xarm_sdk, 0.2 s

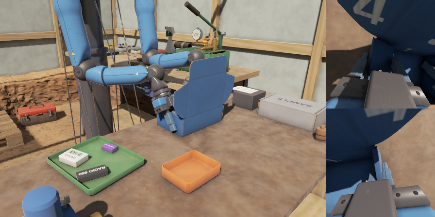R 534 -85 26, 53 -8 -84, -14 -99 0, 13. L 554 125 63, 52 -23 -82, -14 -97 18, 64. Base. Camera 1081 -767 440, -62 70 -36, 75 66 0
right.set_servo_cartesian([533.7, -84.6, 25.8, 179.8, -32.4, -7.8])
right.set_gripper_position(118)
left.set_servo_cartesian([554.0, 125.3, 63.1, 167.6, -32.5, -1.6])
left.set_gripper_position(576)
base.move(0.0, 0.0, 0.0)

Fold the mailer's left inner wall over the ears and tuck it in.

right.set_servo_cartesian([534.9, -85.0, 17.5, 179.8, -33.1, -8.0])
right.set_gripper_position(32)
left.set_servo_cartesian([565.5, 137.2, 43.3, 177.2, -33.0, -6.8])
left.set_gripper_position(214)
base.move(-0.1, 0.0, 0.0)
